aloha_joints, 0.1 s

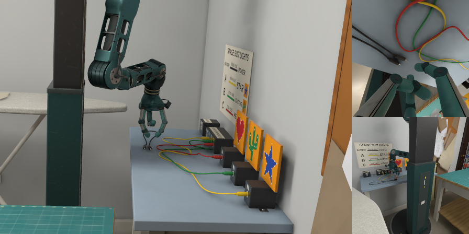R joints -46 -25 123 15 -86 130, 188 93 65, 4 -35 -93, 10 -93 36, 29, tips 0 30 106, 17 10 152, -17 10 152. Torso joints 793. Base. Camera -31 -1554 491, 18 96 -21, 98 -17 7
[-0.799, -0.433, 2.149, 0.255, -1.501, 2.270, 0.20, 0.000, 0.030, 0.106, 0.017, 0.010, 0.152, -0.017, 0.010, 0.152, 0.793, 0.000, 0.000, 0.000]

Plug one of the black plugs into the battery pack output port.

[-0.800, -0.434, 2.164, 0.255, -1.515, 2.275, 0.20, 0.000, 0.030, 0.106, 0.016, 0.010, 0.151, -0.017, 0.010, 0.153, 0.774, 0.000, 0.000, 0.000]
